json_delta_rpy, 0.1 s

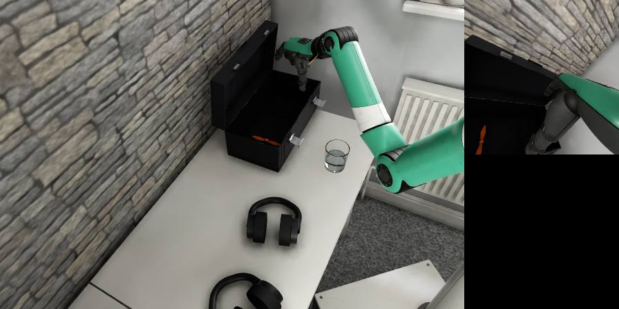R 198 -693 289, 8 -27 -96, 27 -92 28, 85, tips 21 -13 152, 21 130 152, 8 54 93. Camera 590 283 1035, -11 -67 -74, -96 25 -9

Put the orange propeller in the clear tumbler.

{"arm": {"position": {"x": 2.8, "y": 2.0, "z": -6.3}, "rotation": {"roll": 0.5, "pitch": 0.0, "yaw": -2.0}, "grip": 0.65, "thumb": {"thumb_x": -0.1, "thumb_y": 7.9, "thumb_z": 0.9}, "index": {"index_x": -0.2, "index_y": -9.5, "index_z": 1.8}}}
